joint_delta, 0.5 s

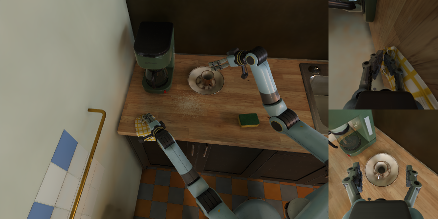R joints 79 3 63 5 -87 -4, 797 -256 216, 76 4 -65, 6 -100 0, 104. L joints 60 -4 50 2 -36 -95, 868 183 19, 93 -9 -37, -37 4 -93, 3. Torso joints 335. Camera 311 402 1034, 45 -27 -85, -61 -79 -6

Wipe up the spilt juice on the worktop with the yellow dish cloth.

R501500497500501500500 L556484383474560525497
